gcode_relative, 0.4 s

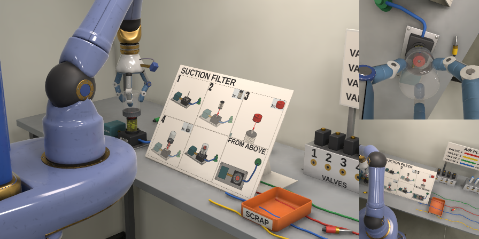R 436 277 970, -1 0 -100, -97 24 1, 46, tips 0 -31 146, 27 16 146, -26 16 146. Base. Camera -554 -1049 1448, 64 71 -31, 74 -67 -1

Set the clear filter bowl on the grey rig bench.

G91 G1 X-20.7 Y-21.4 Z22.5 A-0.1 B-0.4 C-46.7 S31.4
